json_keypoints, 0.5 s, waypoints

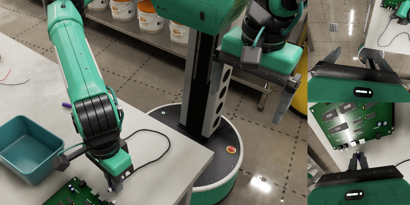R 654 176 36, -2 12 -99, -13 -98 -12, 12. L 493 365 287, 0 0 -100, 0 -100 0, 110. Camera 912 478 642, -59 -45 -67, -61 79 1
{"right": {"points": [655.9, 161.7, 155.1, 655.8, 191.7, 37.8, 651.6, 160.6, 34.1]}, "left": {"points": [493.6, 364.8, 406.7, 493.4, 299.6, 286.8, 493.5, 429.6, 286.6]}}

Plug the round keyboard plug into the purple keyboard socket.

{"right": {"points": [667.8, 161.7, 153.4, 663.5, 186.9, 35.7, 663.6, 167.1, 33.1]}, "left": {"points": [493.5, 364.7, 406.7, 493.4, 299.6, 286.8, 493.4, 429.6, 286.7]}}
